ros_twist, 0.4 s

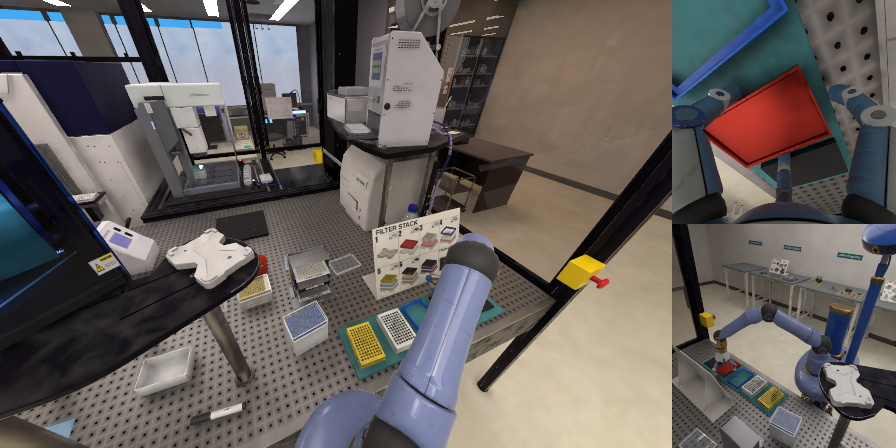R 367 -486 25, 2 0 -100, 51 -86 1, 109, tips 0 -61 146, 54 31 147, -55 32 146. Base. Camera 22 117 763, 76 -31 -57, -38 -92 0

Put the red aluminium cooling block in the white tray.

twist: {linear: {x: 0.000, y: 0.000, z: 0.000}, angular: {x: 0.00, y: 0.00, z: 0.00}}
gripper: {position: 0.078}
thumb: {thumb_x: 0.000, thumb_y: 0.014, thumb_z: 0.003}
index: {index_x: -0.037, index_y: -0.023, index_z: 0.000}
middle: {middle_x: 0.036, middle_y: -0.023, middle_z: -0.001}
cmd_vel: {linear: {x: 0.000, y: 0.000}, angular: {z: 0.000}}
